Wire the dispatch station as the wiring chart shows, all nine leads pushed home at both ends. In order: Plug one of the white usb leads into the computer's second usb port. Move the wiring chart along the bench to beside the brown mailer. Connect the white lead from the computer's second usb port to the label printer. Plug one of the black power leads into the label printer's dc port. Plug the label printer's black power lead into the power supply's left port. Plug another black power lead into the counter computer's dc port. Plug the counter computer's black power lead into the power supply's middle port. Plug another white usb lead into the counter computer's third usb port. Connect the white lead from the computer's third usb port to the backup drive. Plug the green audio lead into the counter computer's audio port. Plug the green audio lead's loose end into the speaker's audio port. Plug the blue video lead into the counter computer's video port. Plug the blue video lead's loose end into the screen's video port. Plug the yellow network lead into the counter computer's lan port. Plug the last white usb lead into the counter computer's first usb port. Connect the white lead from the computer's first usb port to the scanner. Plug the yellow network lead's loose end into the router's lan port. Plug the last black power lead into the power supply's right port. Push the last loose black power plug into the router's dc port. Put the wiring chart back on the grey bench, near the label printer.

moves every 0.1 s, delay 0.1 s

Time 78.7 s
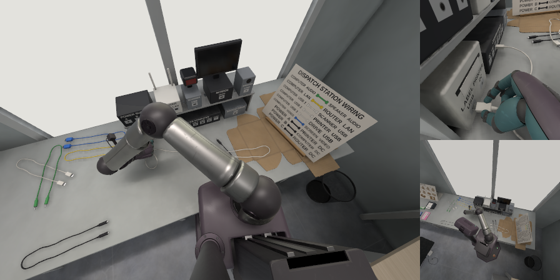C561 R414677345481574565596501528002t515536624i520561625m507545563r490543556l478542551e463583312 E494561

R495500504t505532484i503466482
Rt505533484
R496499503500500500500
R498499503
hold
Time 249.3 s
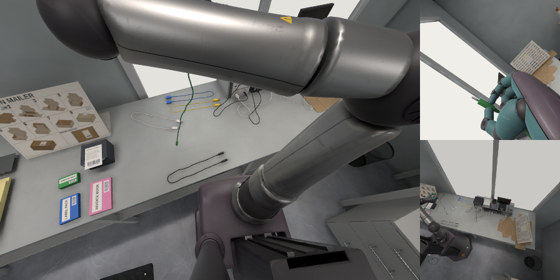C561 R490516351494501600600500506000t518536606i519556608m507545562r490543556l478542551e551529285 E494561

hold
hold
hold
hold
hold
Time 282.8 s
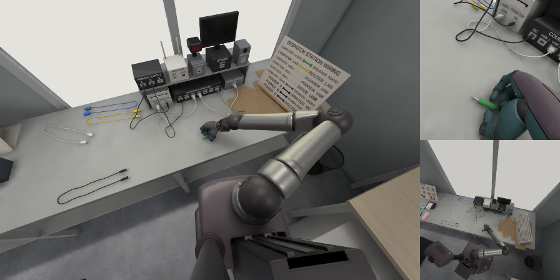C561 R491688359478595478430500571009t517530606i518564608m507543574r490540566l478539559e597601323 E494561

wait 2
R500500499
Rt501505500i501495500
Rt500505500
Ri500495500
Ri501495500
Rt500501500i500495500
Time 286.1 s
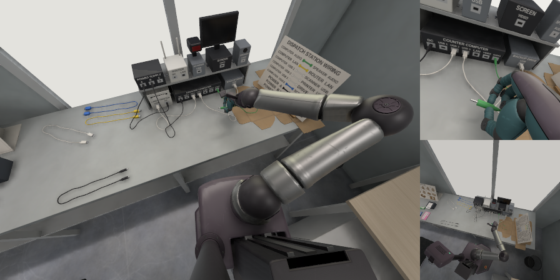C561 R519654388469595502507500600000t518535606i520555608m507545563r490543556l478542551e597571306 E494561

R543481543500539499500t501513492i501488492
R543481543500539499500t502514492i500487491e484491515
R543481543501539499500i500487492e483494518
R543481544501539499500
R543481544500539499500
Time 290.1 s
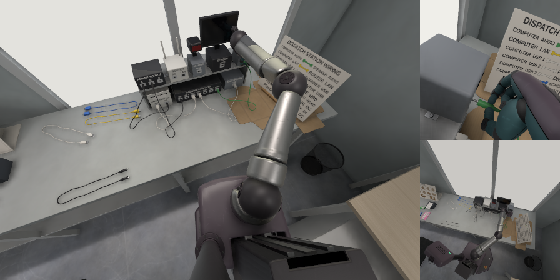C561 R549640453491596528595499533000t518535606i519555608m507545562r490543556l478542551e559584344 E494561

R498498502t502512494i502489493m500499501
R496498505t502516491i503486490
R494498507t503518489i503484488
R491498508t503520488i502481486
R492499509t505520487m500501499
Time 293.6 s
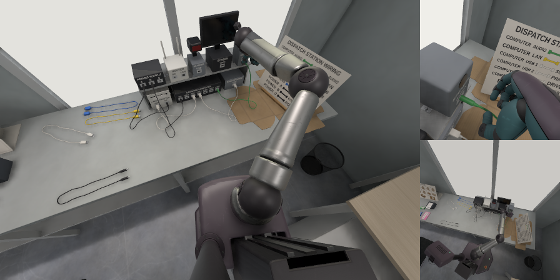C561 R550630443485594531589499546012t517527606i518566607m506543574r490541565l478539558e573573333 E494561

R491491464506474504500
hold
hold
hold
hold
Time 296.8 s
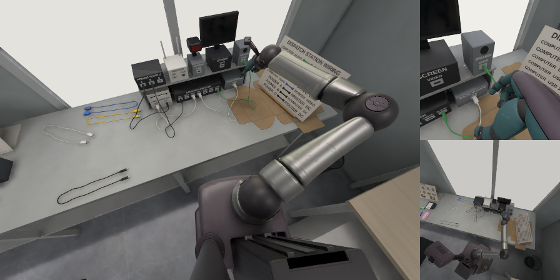C561 R539628420450585518535501594035t515513625i515581626m506543574r490540566l479539560e600578309 E494561

R484496464504462512500t500510500i500489500e533570484
R484496465503463512500t500509500e525573491
R484496466502464512500t500508500i500494500e516568497
R487497470501468510500t500502499i500493499e508558502
R489497476500474508500t501514496i502481495m500500498r500501498l500500498
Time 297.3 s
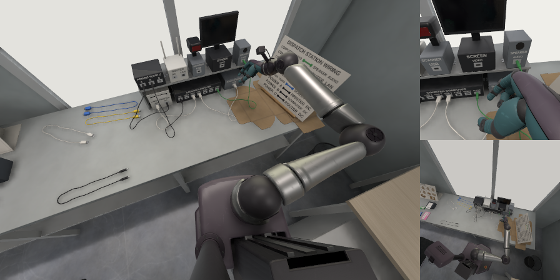C561 R533627408437577496494500600018t515524624i516570626m506543574r490540566l479539560e609602304 E494561

R492498484500482506500t500505499i500494499m501500500r500501500l500500499
Rt501514497i501489497m500500498r500500498l500500498
R497499495t499494502i498510502m500500501r500500501l500500501
Rm500500501
Rt499491502
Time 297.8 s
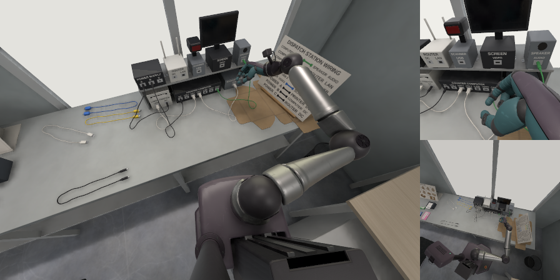C561 R531626404434574486479500598013t515527624i515567625m506543574r490541566l479539559e609609306 E494561

hold
hold
B499506500
B496515500
B493527500
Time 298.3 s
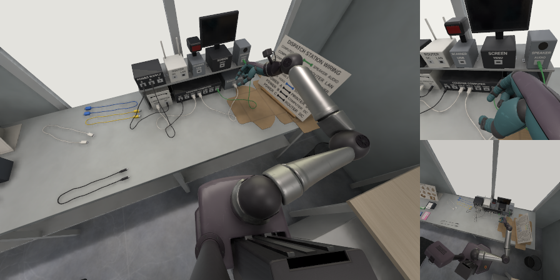C561 R531627404434574486479500598016t515525624i515568625m506543574r490541566l479539559e608609305 E494561

B490538500
B488548500
B486556500
B485562500
B484566500
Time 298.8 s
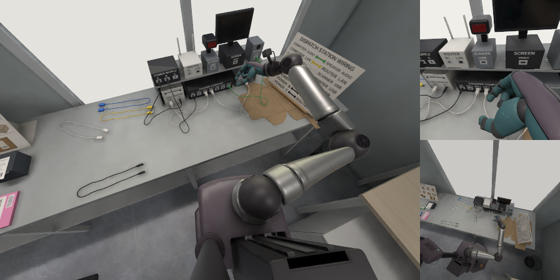C561 R531626404434574486479500598016t515525624i515568625m506543574r490541566l479539559e609609306 E494561

B483568501
B483568501
B483566500
B484562500
B486557500
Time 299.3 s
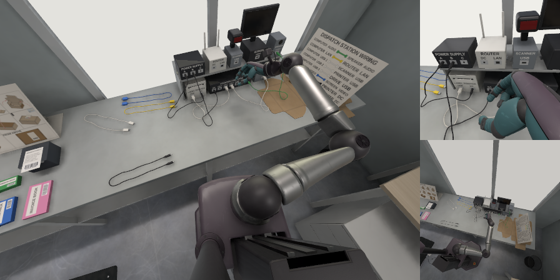C561 R532626404434574486479500598016t515525624i515568625m506543574r490541566l479539559e610609306 E494561

B488549500
B490540500
B492529500
B495518500
B499509500
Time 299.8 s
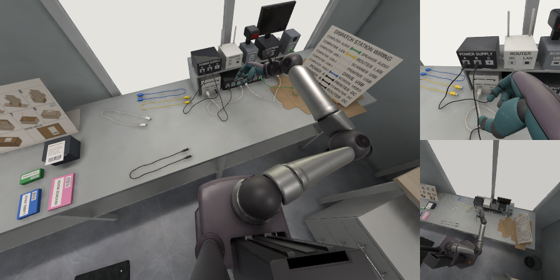C561 R532626404434574486479500598016t515525624i515568625m506543574r490541566l479539559e610609306 E494561

B502510500
B506522500
B509537500
B512550500
B513558500
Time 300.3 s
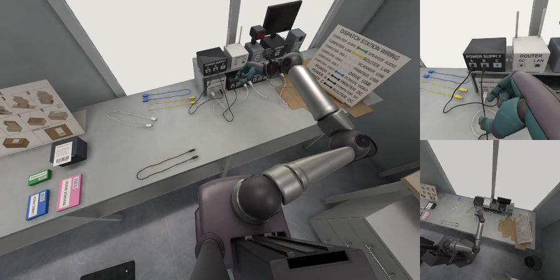C561 R531626404434574486479500598016t515525624i515568625m506543574r490541566l479539559e608609306 E494561

B514561500
B514558500
B512551499
B509540499
R502499499500500500500 B506527500
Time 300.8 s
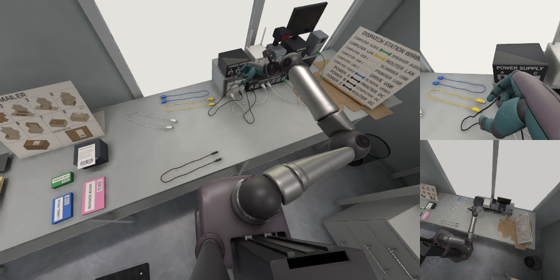C561 R532626404434574486479500598016t515525624i515568625m506543574r490541566l479539559e610609305 E494561

hold
hold
R502499499
hold
hold
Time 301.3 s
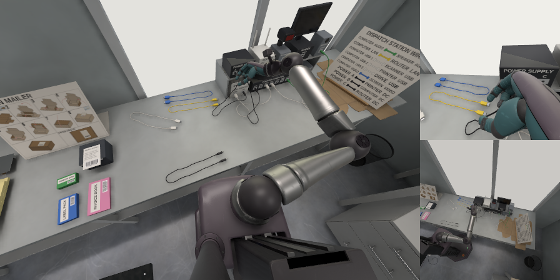C561 R531626404434574486479500598016t515525624i515568625m506543574r490541566l479539559e609609306 E494561

hold
hold
hold
R484505497
R467511494500500499500
R446519491e493495513
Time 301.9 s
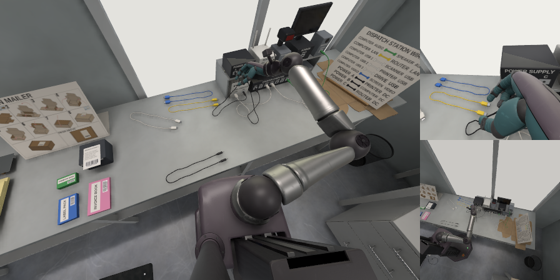C561 R530627404434574486479500598016t515525624i515568625m506543574r490541566l479539559e609609307 E494561

R432524489e489492519
R423527490e483492528
R419529493e478488533
R418529501e470488542
R419530509e462489548
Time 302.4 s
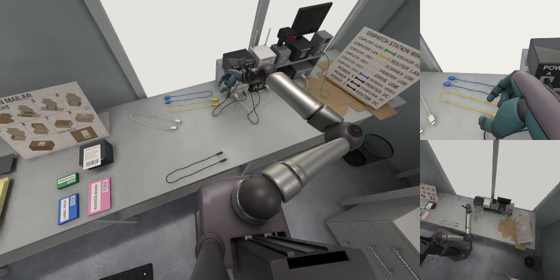C561 R504637401435575485479501598016t515525624i515568625m506543574r490541566l479539559e602605317 E494561

R421530519e453492553
R424530528e445498555
R427529536e439505554
R430528542e435512551
R431528545e432518546
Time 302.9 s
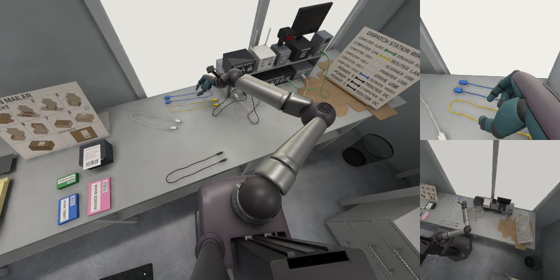C561 R475648410435575485478501598016t515525624i515568625m506543574r490541566l479539559e582605337 E494561

R432529547e428523541
R432530547
R433531547
R436534545
R442538541e416538515
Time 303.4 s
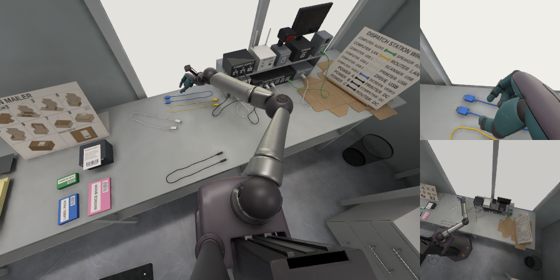C561 R449660428435575485478501598016t515525624i515568625m506543574r490541566l479539559e553615351 E494561

R458542530
R475542518
R490532509
R498519504
R501508501501501501500
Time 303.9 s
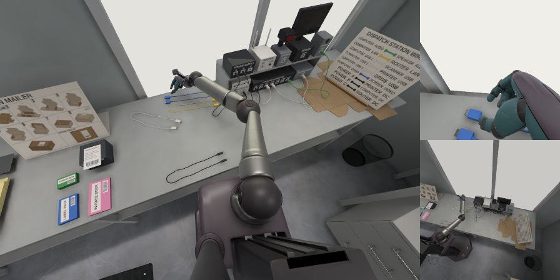C561 R435674437435575485478501598016t515525624i515568625m506543574r490541566l479539559e536626352 E494561

hold
hold
hold
R491508497
R482517496
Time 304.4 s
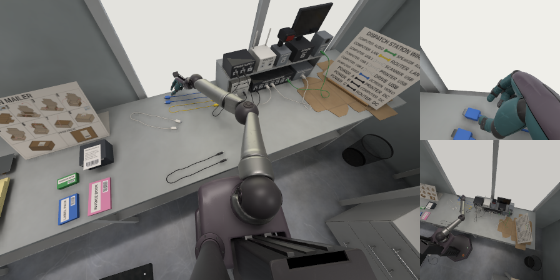C561 R435675438435574486479500598016t515525624i515568625m506543574r490541566l479539559e535627352 E494561

R477524493
R481525493500501500500
R489517494
R495509496
hold
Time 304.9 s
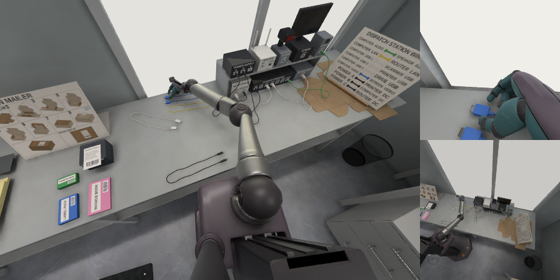C561 R429683436434574486479500598016t515525624i515568625m506543574r490541566l479539559e529630352 E494561

Rt500505500i500497500
hold
Rt500505500i500496500
Rt500504500i500496500
Rt500504500i500496500
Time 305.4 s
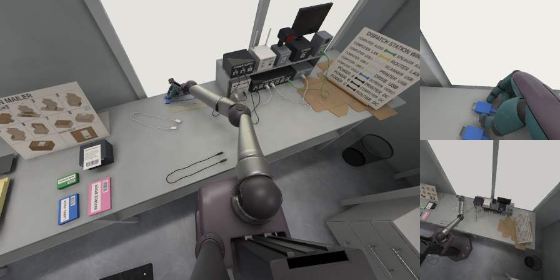C561 R428684436434574486480500598010t515529624i515565625m506543574r490541566l479539559e529630352 E494561

Ri500496500
Rt500503499
Rt500508497i501492497m500500498r500500498l500500498
Rt501512496i502489496m500500497r500500497l501500497
Rt500507498i501494498m500500497
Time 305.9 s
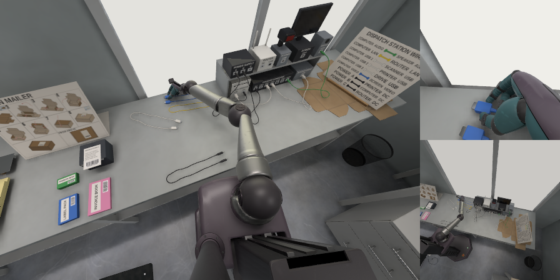C561 R428684436434574486480500598007t516531624i515563625m506543572r490541564l479539558e529630352 E494561

Rt500505499i501496499m500500497r500500497l501501498
Rm500500497r500500497l500500498
Rm500500497l500500498
Rm500500497r500500497l500500498
hold
Rm500501498r500501498l500501499
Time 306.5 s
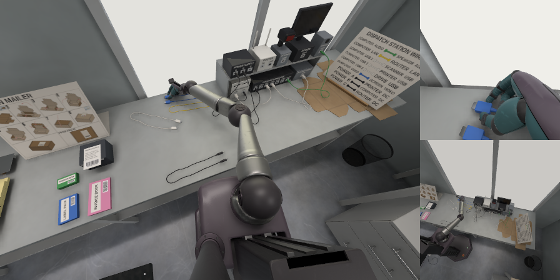C561 R428684436434574486480500598007t516531624i516563625m507544566r490541559l479540554e529630352 E494561

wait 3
R502499499
hold
hold
Rt501509498i501492498m500500499r499501499l500501499
Rt501510497i501491497m500500498e498492502
Rt501511497i501490497r499501498l500501498e497485503
R501498499i501489497m500500498r500501498e495478504
R501498499t500510497e494476503
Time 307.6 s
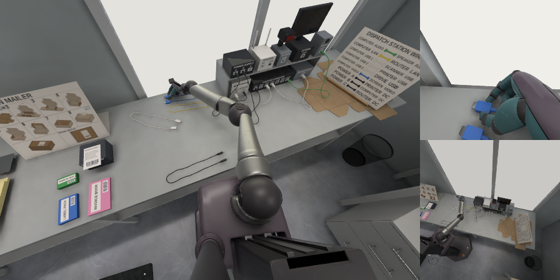C561 R428684435434574486480500598007t516532624i515563625m507545564r490542557l478542551e529626352 E494561

Re492478503
Re491479502
Re491481501
Re490483501
R501497499e490482500
